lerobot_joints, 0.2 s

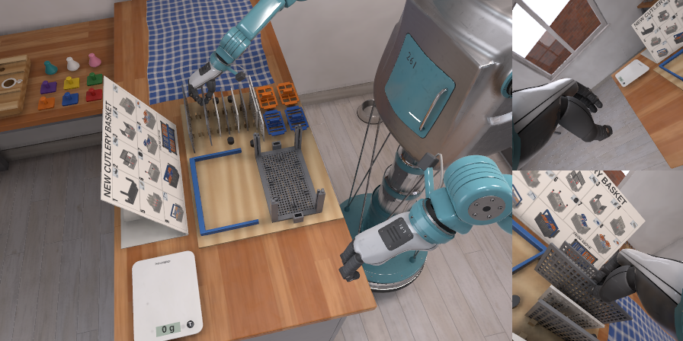R joints 67 47 -82 76 42 -45 55, 608 -340 125, 10 -1 -100, 99 -14 10, 0, tips 15 40 124, 21 53 126, 4 53 125. L joints 87 73 -62 105 76 -81 30, 480 390 393, 0 0 -100, -100 1 0, 40, tips 15 -19 124, 21 -74 125, 4 -74 125. Torso joints 493. Base. Camera 706 564 1027, -15 -54 -83, -94 34 -5
{"right_j1.pos": 66.7, "right_j2.pos": 47.4, "right_j3.pos": -81.8, "right_j4.pos": 75.6, "right_j5.pos": 41.9, "right_j6.pos": -45.1, "right_j7.pos": 54.5, "right_grip.pos": 0, "right_thumb_x.pos": 15.3, "right_thumb_y.pos": 39.7, "right_thumb_z.pos": 124.0, "right_index_x.pos": 20.6, "right_index_y.pos": 53.0, "right_index_z.pos": 125.7, "right_middle_x.pos": 4.3, "right_middle_y.pos": 53.2, "right_middle_z.pos": 125.1, "left_j1.pos": 87.0, "left_j2.pos": 72.6, "left_j3.pos": -62.5, "left_j4.pos": 104.6, "left_j5.pos": 76.0, "left_j6.pos": -80.6, "left_j7.pos": 29.8, "left_grip.pos": 42, "left_thumb_x.pos": 14.8, "left_thumb_y.pos": -19.1, "left_thumb_z.pos": 124.2, "left_index_x.pos": 21.0, "left_index_y.pos": -73.9, "left_index_z.pos": 125.2, "left_middle_x.pos": 4.2, "left_middle_y.pos": -74.3, "left_middle_z.pos": 125.4, "t1.pos": 492.8, "forward.pos": 0.0, "left.pos": 0.0, "turn_left.pos": 0.0}

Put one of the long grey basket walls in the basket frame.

{"right_j1.pos": 70.3, "right_j2.pos": 49.2, "right_j3.pos": -80.1, "right_j4.pos": 81.9, "right_j5.pos": 43.9, "right_j6.pos": -52.0, "right_j7.pos": 54.2, "right_grip.pos": 0, "right_thumb_x.pos": 17.3, "right_thumb_y.pos": 60.4, "right_thumb_z.pos": 115.6, "right_index_x.pos": 19.8, "right_index_y.pos": 39.3, "right_index_z.pos": 119.9, "right_middle_x.pos": 4.6, "right_middle_y.pos": 45.9, "right_middle_z.pos": 121.7, "left_j1.pos": 87.6, "left_j2.pos": 72.8, "left_j3.pos": -63.5, "left_j4.pos": 104.6, "left_j5.pos": 76.1, "left_j6.pos": -80.2, "left_j7.pos": 29.9, "left_grip.pos": 42, "left_thumb_x.pos": 14.6, "left_thumb_y.pos": -18.8, "left_thumb_z.pos": 124.0, "left_index_x.pos": 21.0, "left_index_y.pos": -74.1, "left_index_z.pos": 125.2, "left_middle_x.pos": 4.3, "left_middle_y.pos": -74.5, "left_middle_z.pos": 124.9, "t1.pos": 493.4, "forward.pos": 0.0, "left.pos": 0.0, "turn_left.pos": 0.0}
